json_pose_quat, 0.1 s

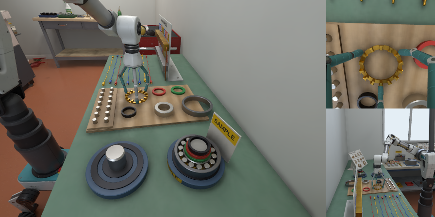R 563 67 879, 0 0 -100, 94 -35 0, 108, tips 0 -54 199, 48 27 200, -62 36 199. Base. Camera 657 -576 1270, 5 80 -60, 100 -4 3
{"arm": {"position": [0.563, 0.067, 0.879], "rotation": [0.001, -0.823, -0.569, -0.002], "gripper": 0.108, "thumb": [0.000, -0.054, 0.199], "index": [0.048, 0.027, 0.200], "middle": [-0.062, 0.036, 0.199]}, "base": [0.000, 0.000, 0.000]}

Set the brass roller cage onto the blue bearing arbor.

{"arm": {"position": [0.563, 0.066, 0.884], "gripper": 0.093, "thumb": [0.000, -0.051, 0.199], "index": [0.037, 0.026, 0.200], "middle": [-0.050, 0.032, 0.200]}}
